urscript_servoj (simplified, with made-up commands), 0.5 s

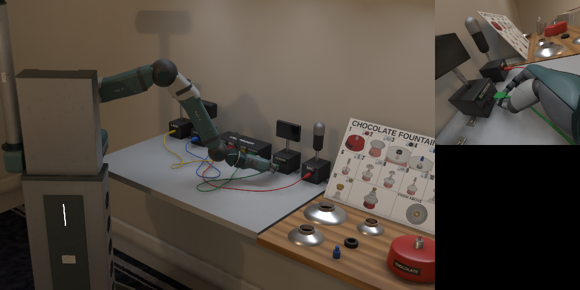R joints 85 64 89 -40 72, 165 -724 38, 63 -61 -48, -70 -72 -1, 7, tips 19 30 124, 16 60 125, 7 45 63. Torso joints 602. Base. Camera -1898 -507 946, 93 0 -37, 0 -100 1
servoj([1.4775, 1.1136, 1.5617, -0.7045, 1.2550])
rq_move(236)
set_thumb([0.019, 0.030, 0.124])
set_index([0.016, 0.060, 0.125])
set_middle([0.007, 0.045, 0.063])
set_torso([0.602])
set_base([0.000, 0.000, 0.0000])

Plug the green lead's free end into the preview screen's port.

servoj([1.4708, 1.1524, 1.5334, -0.7801, 1.2052])
rq_move(255)
set_thumb([0.018, 0.041, 0.121])
set_index([0.017, 0.049, 0.122])
set_base([0.000, 0.000, -0.0001])
